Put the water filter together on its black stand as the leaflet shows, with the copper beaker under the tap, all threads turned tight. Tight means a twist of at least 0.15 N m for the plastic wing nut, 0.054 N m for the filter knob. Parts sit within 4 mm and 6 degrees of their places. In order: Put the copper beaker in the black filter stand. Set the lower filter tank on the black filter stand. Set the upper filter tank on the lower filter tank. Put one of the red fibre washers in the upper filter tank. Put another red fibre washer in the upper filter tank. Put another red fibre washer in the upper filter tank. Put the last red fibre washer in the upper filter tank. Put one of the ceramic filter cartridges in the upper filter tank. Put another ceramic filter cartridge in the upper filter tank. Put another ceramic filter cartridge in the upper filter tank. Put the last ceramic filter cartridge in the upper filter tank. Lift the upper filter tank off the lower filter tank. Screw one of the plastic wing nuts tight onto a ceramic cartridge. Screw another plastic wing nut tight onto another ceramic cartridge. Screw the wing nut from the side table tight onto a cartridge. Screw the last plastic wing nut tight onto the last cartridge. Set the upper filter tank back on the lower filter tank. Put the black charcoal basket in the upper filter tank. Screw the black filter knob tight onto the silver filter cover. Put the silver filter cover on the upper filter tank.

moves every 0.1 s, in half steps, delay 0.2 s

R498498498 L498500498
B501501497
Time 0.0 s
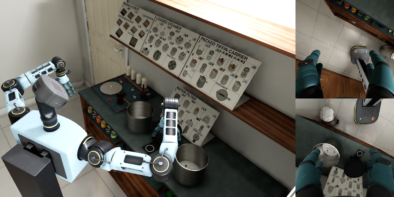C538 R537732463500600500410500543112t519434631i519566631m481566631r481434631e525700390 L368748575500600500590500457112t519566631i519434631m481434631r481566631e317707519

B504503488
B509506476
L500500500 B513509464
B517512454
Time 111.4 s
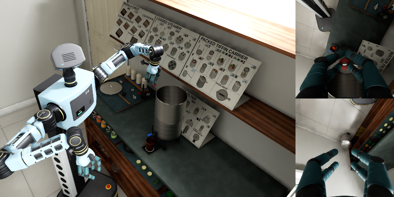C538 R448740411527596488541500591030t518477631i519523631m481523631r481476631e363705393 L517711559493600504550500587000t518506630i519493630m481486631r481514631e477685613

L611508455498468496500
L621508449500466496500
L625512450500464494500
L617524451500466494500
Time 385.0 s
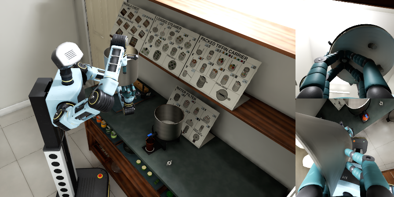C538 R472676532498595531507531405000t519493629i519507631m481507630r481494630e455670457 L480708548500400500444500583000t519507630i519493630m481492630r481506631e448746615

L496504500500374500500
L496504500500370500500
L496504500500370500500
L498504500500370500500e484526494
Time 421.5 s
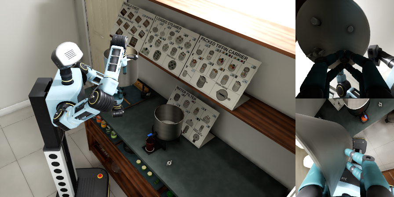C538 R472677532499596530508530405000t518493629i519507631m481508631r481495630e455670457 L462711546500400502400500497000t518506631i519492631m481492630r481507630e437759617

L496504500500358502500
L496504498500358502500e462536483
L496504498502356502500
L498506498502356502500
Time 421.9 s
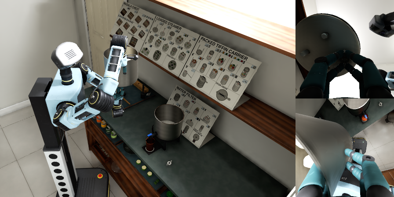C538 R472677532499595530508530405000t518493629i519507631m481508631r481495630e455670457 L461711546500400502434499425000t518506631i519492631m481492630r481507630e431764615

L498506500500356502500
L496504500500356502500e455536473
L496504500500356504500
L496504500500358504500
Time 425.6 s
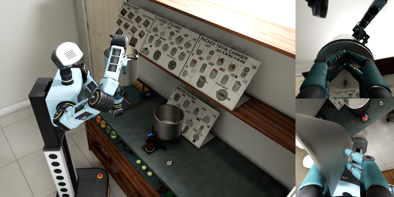C538 R472677532498595531508531405000t518493629i519507631m481508630r481495630e455670457 L461709546500400501573499431000t518507630i519493631m481492630r481507630e418775607

L496498500500652498500
L496498500500652496500e549458523
L496498498500652498500
L496498498500650498500
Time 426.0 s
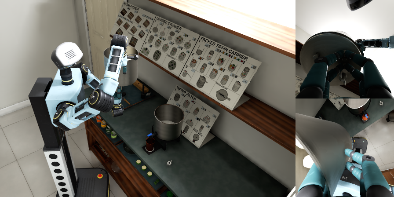C538 R472677532498595531508531405000t518493629i519507631m481508630r481495630e455670457 L462710546500400501492499400000t518507630i519493631m481492630r481507630e426769613

L496498498500650498500e542458513
L496498498500650498500
L496498498500652498500
L496498498500652498500
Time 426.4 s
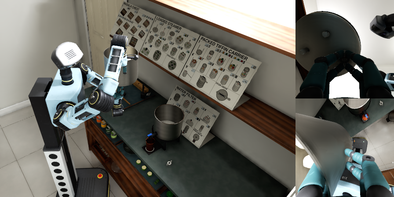C538 R472677532498595531508531405000t518493629i519507631m481508630r481495630e455670457 L462710546500400501418499443000t518507630i519493631m481492630r481507630e434762616

L496498498500652498500e536460503
L496498498500652498500
L496498500500652498500
L496498500500644498500
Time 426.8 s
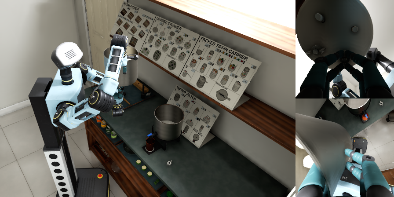C538 R472677532498595530508531405000t518493629i519507631m481508631r481495630e455670457 L462710546500400501404500528000t518507630i519493631m481492630r481507630e439756617

L496498500500602498500e520472499
L494498498500554498500
L496498498500518500500
hold
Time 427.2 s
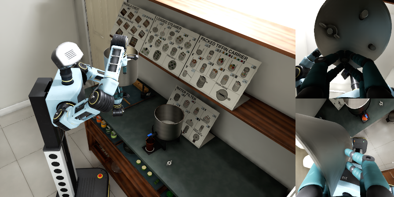C538 R472677532498595530508531405000t518493629i519507631m481508631r481495630e455670457 L462710546500400501455501589000t518507630i519493631m481492630r481507630e444750618

hold
hold
L496504500
L496510500500492500500
L496510498500454500500
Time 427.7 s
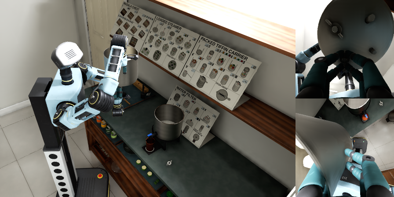C538 R472677532498595530508530405000t518493629i519507631m481508631r481495630e455670457 L462710546500400501462501592000t518507630i519493631m481492630r481507630e445749618

L494508498500410500500
L494506498500378502500e478532499
L494504500500364502500
L496504500500360502500
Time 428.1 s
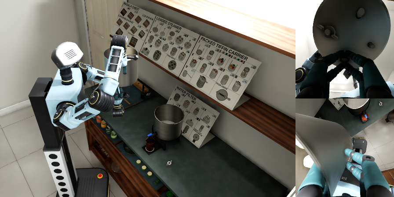C538 R472677532498595530508530405000t518493629i519507631m481508631r481495630e455670457 L462711546500400501436501577000t518507630i519492631m481492630r481507630e443751617

L496502500500358502500
L498504498500358502500e468536493
L496504498500358502500
L496504498502358502500
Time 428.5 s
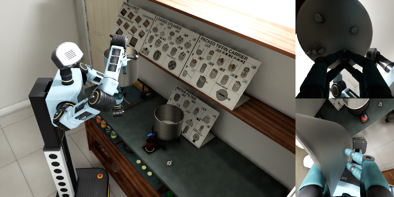C538 R472677532499595530508530405000t518493629i519507631m481508631r481495630e455670457 L461711546500400502400500507000t518507630i519492631m481492630r481507630e439757617

L496504500502356502500
L496504500502356502500e464534489
L496504500500358502500
L496504498500358502500
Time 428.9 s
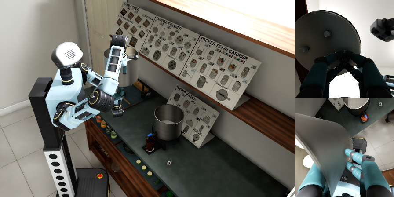C538 R472677532499595530508530405000t518493629i519507631m481508631r481495630e455670457 L462710546500400501427499432000t518507630i519493631m481492630r481507630e433763616

L496504498500358502500
L496502498502358502500
L496502500500358502500e457534475
L496502500500358502500
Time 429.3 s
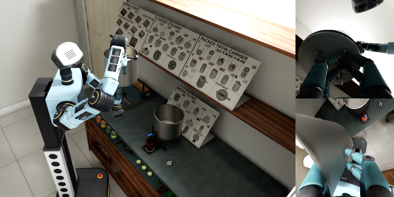C538 R472677532499595530508530405000t518493629i519507631m481508631r481495630e455670457 L461710546499400502500498400000t518507630i519492631m481492630r481507630e427769612

L496504500500358502500
L498504498500358502500
L496504498500358502500e449530459
L496502498500358502500
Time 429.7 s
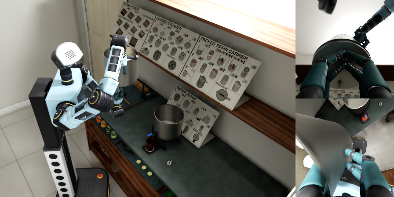C538 R472677532498595530508530405000t518493629i519507631m481508631r481495630e455670457 L461710546499400501573499432000t518507630i519493631m481492630r481507630e419775608

L496502500500358504500
L496502500500358504500
L496502500500356502500e448518440
L496502500500356502500
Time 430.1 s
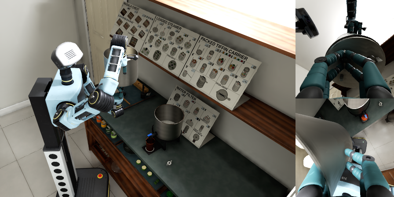C538 R472677532498595530508530405000t518493629i519507631m481508631r481495630e455670457 L461710546499400501600500507000t518507630i519492631m481492630r481507630e411779600

L498504498500358502500
L498504498500358502500
L498504498500366502500
L496502500500402502500
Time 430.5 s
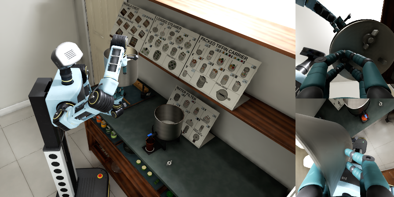C538 R472677532498595530508530405000t518493629i519507631m481508631r481495630e455670457 L462710546499400501563501578000t518507630i519492631m481492630r481507630e402782590

hold
hold
hold
hold
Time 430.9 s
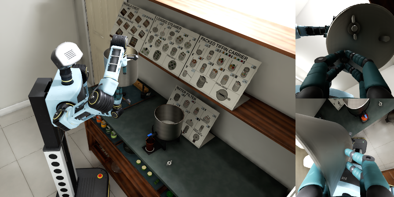C538 R472677532499595530508530405000t518493629i519507631m481508631r481495630e455670457 L461710545500400501516501599000t518507630i519492631m481492630r481507630e395782580

hold
hold
L496498500e506500506
L496492500500508500500
L496492500500548500500
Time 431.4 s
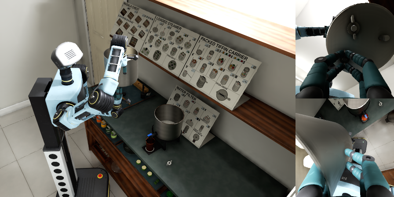C538 R472677532498595530508530405000t518493629i519507631m481508631r481495630e455670457 L462710545500400501515501599000t518507630i519492631m481492630r481507630e395782579

L496494500500596498500
L496498500500632498500
L496498500500646498500
L496498500500650498500e560488576
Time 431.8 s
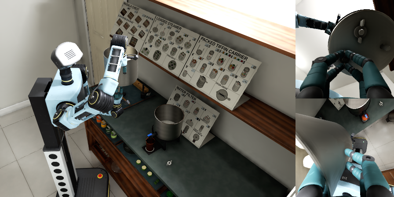C538 R472676532498595531508531405000t518493629i519507631m481508631r481495630e455670457 L461709545500400501546501589000t518507630i519493631m481492630r481507630e398782583

L496498500502650498500
L496498500502650498500
L496498500502650498500
L496498500500650498500
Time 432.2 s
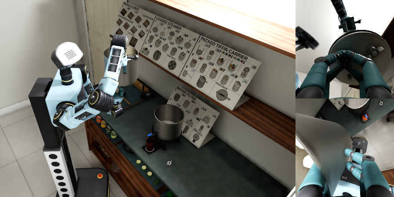C538 R472677532498595531508531405000t518493629i519507631m481508631r481495630e455670457 L462709545500400501598500521000t518507630i519493631m481492630r481507630e407781596

L496498500500650498500
L496498498500650498500e561462544
L496498498500652498500
L496498498500652498500
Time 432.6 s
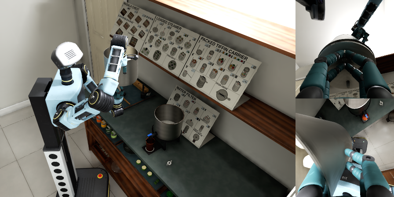C538 R472677532498595531508531405000t518493629i519507631m481508630r481495630e455670457 L461709546500400501579499438000t518507630i519493631m481492630r481507630e416777605

L498498500500650498500
L496498500500650498500
L496498500500650498500e549458523
L496498498500652498500
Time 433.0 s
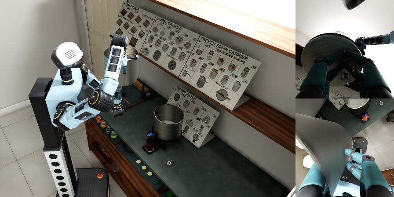C538 R472677532498595531508531405000t518493629i519507631m481508630r481495630e455670457 L462710546500400501502499400000t518507630i519493631m481492630r481507630e425770612

L496498498500650498500
L496498498500650498500
L496498498500650498500
L496498500500652498500e540458507
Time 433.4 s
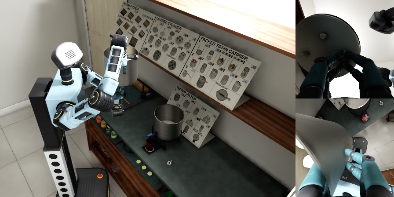C538 R472677532498595531508531405000t518493629i519507631m481508631r481495630e455670457 L462710546500400501424499435000t518507630i519493631m481492630r481507630e432763616

L496498500500652498500
L496498498500652498500
L496498498500650498500
L496498498500650498500t500486493i500522487e532460499
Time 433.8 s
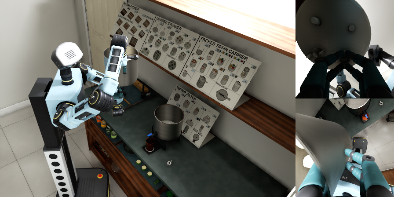C538 R472677532498595531508531405000t518493629i519507631m481508630r481495630e455670457 L462710546500400501402500518000t518507630i519493631m481492630r481507630e438757617

L496498498500642498500
L496498498500602500500
L494498498500556500500
hold
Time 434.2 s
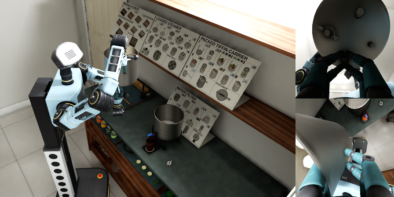C538 R472677532498595530508530405000t518493629i519507631m481508631r481495630e455670457 L462710546500400501449501586000t518507630i519493631m481492630r481507630e444750618

hold
L496498500
hold
L496502500
L496510498
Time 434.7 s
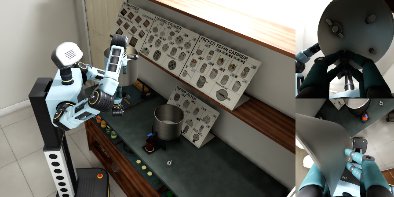C538 R472677532498595530508530405000t518493629i519507631m481508631r481495630e455670457 L462710546500400501463501593000t518507630i519493631m481492630r481507630e445749618

L496514498500476500500
L496512498500432500500
L496508500500390500500e480528499
L496506500500368502500e476532499
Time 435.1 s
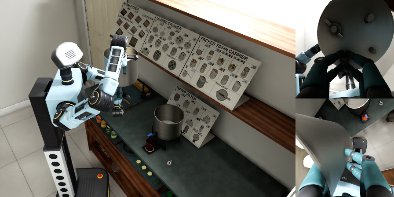C538 R472677532498595530508530405000t518493629i519507631m481508631r481495630e455670457 L462711546500400501457501590000t518507630i519492631m481492630r481507630e444749617

L496506500500360502500
L496506498500358502500
L496504498500358502500
L496504498500358502500e468534493
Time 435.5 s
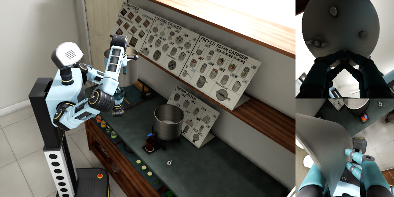C538 R472677532499596530508530405000t518493629i519507631m481508631r481495630e455670457 L462711546500400502407501538000t518507630i519492631m481492630r481507630e441754617

L496504500500358502500
L496506500502358502500
L496506500502358502500
L496506498500358502500e462536487
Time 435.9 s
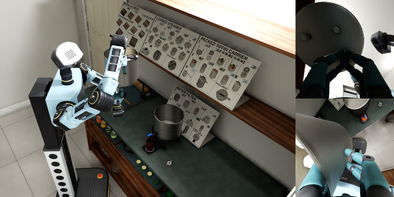C538 R472677532499596530508530405000t518493629i519507631m481508631r481495630e455670457 L462711546499400502409500458000t518507630i519492631m481492630r481507630e435760616

L496504498500358502500
L496504498500358502500
L496504500500358502500
L496506500500358502500
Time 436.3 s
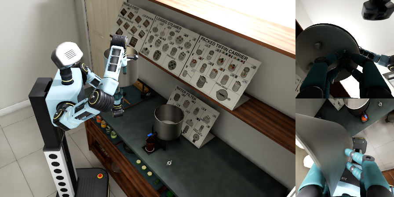C538 R472677532499596530508530405000t518493629i519507631m481508631r481495630e455670457 L462711546499400502469499405000t518507630i519492631m481492630r481507630e429766614

L496506500500358504500e455534473
L496506500500358504500
L496504498500358504500
L496504498500358502500
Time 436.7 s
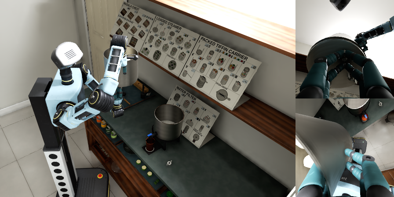C538 R472677532499596530508530405000t518493629i519507631m481508631r481495630e455670457 L461711546499400502548498412000t518507630i519492631m481492630r481507630e422773610

L496504498500358502500
L496506500500358502500e449526455
L496506500500358504500
L496504500500358504500
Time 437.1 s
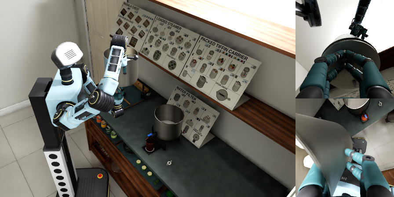C538 R472677532498596529508530405000t518493629i519507631m481508631r481495630e455670457 L461711545499400502597499475000t518507630i519492631m481492630r481507630e414778603

L496504500500358502500
L496504500500358502500
L498506498500358502500
L498506498500358504500e452504431
